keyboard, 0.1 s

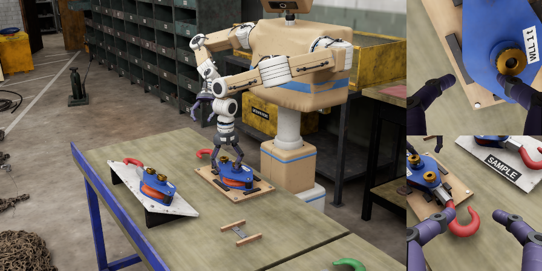R -30 636 1762, -20 57 -80, -97 0 24, 46, tips 0 -31 146, 0 31 147. L 59 721 1461, 1 100 -1, 98 -1 21, 52, tips 0 37 147, 0 -32 147. Base. Camera 807, -1 37 93, 100 4 0

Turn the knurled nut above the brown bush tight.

R> a1 w1 x1 L> a1 w9 x8 thumb 0 -1 0
